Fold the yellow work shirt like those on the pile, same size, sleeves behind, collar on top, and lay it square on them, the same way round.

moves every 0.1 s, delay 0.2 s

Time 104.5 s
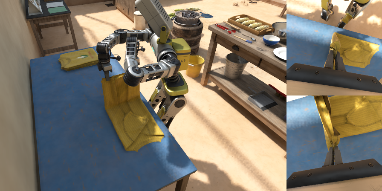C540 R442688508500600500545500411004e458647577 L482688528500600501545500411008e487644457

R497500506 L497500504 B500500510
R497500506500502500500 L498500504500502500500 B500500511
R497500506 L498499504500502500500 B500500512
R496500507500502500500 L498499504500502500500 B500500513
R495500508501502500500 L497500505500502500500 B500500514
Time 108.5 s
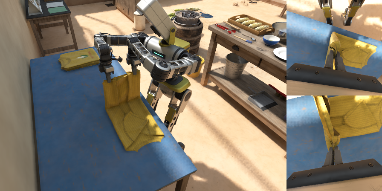C540 R445688503500600499548499413004e425651571 L484688525500600500549500413008e521643464

R490500517500505500500 L494500510500505500500 B500500524
R490500517500505500500 L494500510500505500500 B500500524
R491500517500505500500 L494500510500504500500 B500500524
R491500516501505500500 L494500510500504500500 B500500523
R491500516501504500500 L494500510500505500500 B500500523
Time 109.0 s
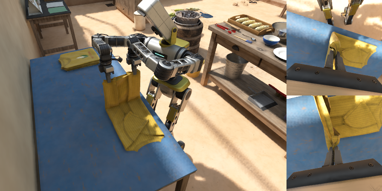C540 R444688503500600499549499413004e421652569 L484688525500600500548500412008e525643467

R491500516500504500500 L494500510500505500500 B500500523
R491500516500504500500 L495500509500504500500 B500500522
R491499515500504500500 L495500509500504501500 B500500521
R491500515500505500500 L495500509500505501500 B500500521
R492500515501505500500 L494499509501504500500 B500500521
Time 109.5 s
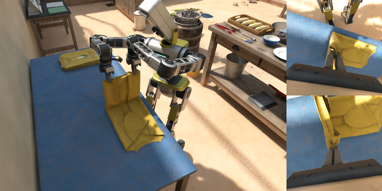C540 R444688504500600500549500413004e418653568 L484688525500600500549500413008e529643470

R492500514501504500500e497498517 L495499509501504500500 B500500520
R492500514500503500500 L495500509500504500500 B500500519
R492500514500504500500 L495500508500504500500 B500500519
R492500513500504500500 L495500508500504500500 B500500518
R493500512500503500500 L496500508500503500500 B500500517
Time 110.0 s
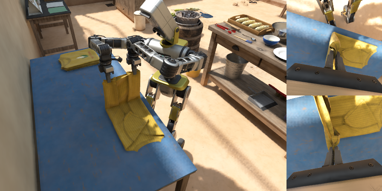C540 R444688504500600500549500413004e416653567 L483688525500600500548500412008e532643473

R493500513500503500500 L496500508500503500500 B500500516
R493500513501504500500 L496500507500504500500 B500500516
R494500511501503500500 L496500507500504500500 B500500516
R494500510500503501500 L496500506500503500500 B500500515
R494500511500503501500 L496500506500502500500 B500500514
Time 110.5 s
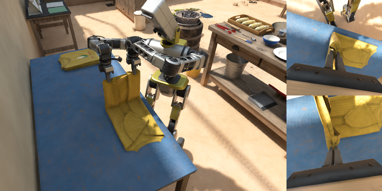C540 R444688504500600500548499412004e414654567 L483688526500600500548500412008e535643476

R494499510500503500500 L496500506500503500500 B500500513
R494500510501503500500 L497500506500503500500 B500500512
R495500509501502500500 L497500506500502500500 B500500511
R496500508500502500500 L497500505500502500500 B500500510
R496500508500502500500 L497500505500502500500 B500500509
